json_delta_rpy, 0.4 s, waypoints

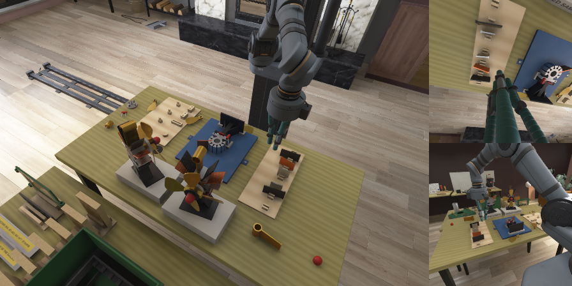R 567 212 127, 0 0 -100, 86 -51 0, 20. Base. Camera 1177 339 745, -59 -35 -73, -52 85 1

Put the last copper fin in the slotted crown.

{"arm": {"position": {"x": -16.4, "y": 63.4, "z": -41.2}, "rotation": {"roll": -0.1, "pitch": -0.1, "yaw": 20.9}}, "base": {"forward": 0.0, "left": 0.2, "turn_left": 0.0}}
